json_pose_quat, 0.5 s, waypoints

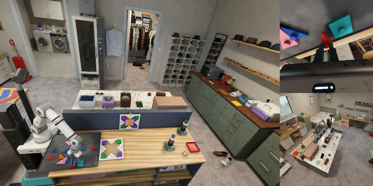R 463 -367 49, -14 -35 -93, 93 -38 1, 14. Base. Camera 801 -1061 1255, 20 83 -53, 98 -16 13
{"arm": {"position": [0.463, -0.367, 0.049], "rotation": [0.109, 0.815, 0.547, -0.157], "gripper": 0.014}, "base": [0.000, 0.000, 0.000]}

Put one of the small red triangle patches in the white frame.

{"arm": {"position": [0.553, -0.346, 0.085], "rotation": [0.119, 0.705, 0.688, -0.125], "gripper": 0.000}}
